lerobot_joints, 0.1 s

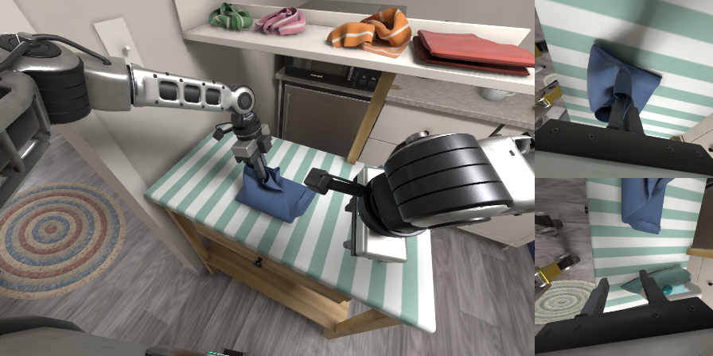R joints 85 37 -86 144 70 -100 17, 304 -109 1037, 32 -2 -95, 94 -5 32, 54. L joints 94 24 -115 76 117 -61 -66, 496 80 940, -11 -28 -95, 95 -31 -2, 5. Torso joints 483. Base. Head 9 49. Camera 117 12 1353, 65 10 -75, 15 -99 0
{"right_j1.pos": 84.7, "right_j2.pos": 37.3, "right_j3.pos": -85.9, "right_j4.pos": 143.8, "right_j5.pos": 70.1, "right_j6.pos": -100.0, "right_j7.pos": 17.0, "right_grip.pos": 49, "left_j1.pos": 93.6, "left_j2.pos": 24.3, "left_j3.pos": -115.3, "left_j4.pos": 76.1, "left_j5.pos": 116.9, "left_j6.pos": -60.7, "left_j7.pos": -66.1, "left_grip.pos": 4, "t1.pos": 483.1, "forward.pos": 0.0, "left.pos": 0.0, "turn_left.pos": 0.0, "pan.pos": 8.5, "tilt.pos": 48.7}

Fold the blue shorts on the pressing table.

{"right_j1.pos": 84.7, "right_j2.pos": 37.4, "right_j3.pos": -85.9, "right_j4.pos": 143.8, "right_j5.pos": 70.1, "right_j6.pos": -100.0, "right_j7.pos": 16.9, "right_grip.pos": 49, "left_j1.pos": 90.1, "left_j2.pos": 18.0, "left_j3.pos": -113.9, "left_j4.pos": 63.5, "left_j5.pos": 120.3, "left_j6.pos": -67.7, "left_j7.pos": -70.8, "left_grip.pos": 0, "t1.pos": 483.1, "forward.pos": 0.0, "left.pos": 0.0, "turn_left.pos": 0.0, "pan.pos": 8.5, "tilt.pos": 48.6}
